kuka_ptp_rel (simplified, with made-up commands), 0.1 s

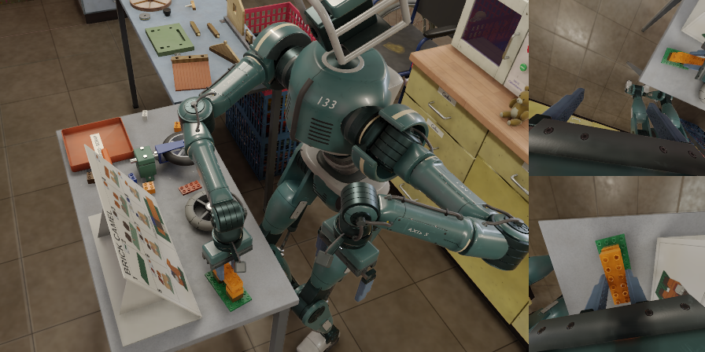R joints 81 -10 -95 66 -97 83 -13, 436 130 76, 0 0 -100, 100 -1 0, 30. L joints 129 86 -107 123 105 -107 39, 322 372 278, 0 0 -100, 0 -100 0, 110. Torso joints 418. Base. Camera 811 729 1129, -43 -55 -71, -82 57 5

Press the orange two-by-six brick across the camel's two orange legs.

R: PTP_REL {A1 -0.12, A2 -0.13, A3 -0.08, A4 -0.13, A5 -0.07, A6 -0.10, A7 0.03}
R: GRIP(20.0)
